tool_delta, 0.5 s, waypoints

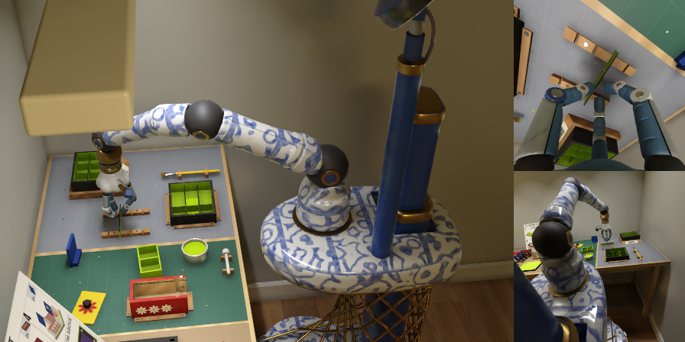R -387 1272 1499, 1 100 0, -99 1 -13, 17, tips 0 -16 146, 14 8 146, -14 9 146. Base. Camera 1331, 1 60 80, 100 -1 0

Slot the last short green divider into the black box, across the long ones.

R499500517500500500499t500500500i499500500m500500500 B500500500
